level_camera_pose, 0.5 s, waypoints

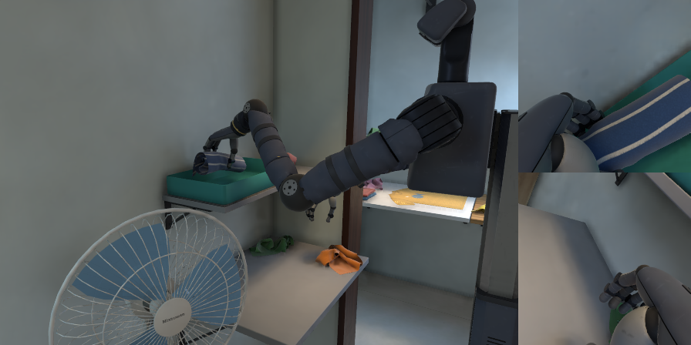R 232 467 1366, -17 98 -4, -96 -18 -20, 52, tips 14 14 124, 21 80 125, 4 80 125, -12 81 122, -28 83 109. L -125 217 1214, -18 97 12, 82 22 -53, 51, tips 15 -15 125, 21 -81 126, 4 -80 125, -12 -77 122, -28 -76 109. Base. Camera 1419, 0 21 98, 100 0 0
R558617592483598496404482480052t500500500i500500500m500500500r500500500l500500500 L469554554482597512582522447051t500500500i500500500m500500500r500500500l500500500 B500500500

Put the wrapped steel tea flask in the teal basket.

R558617591483598496404482480052 L466559555491599512584514447036t502469493i500518497m500507498r500503499
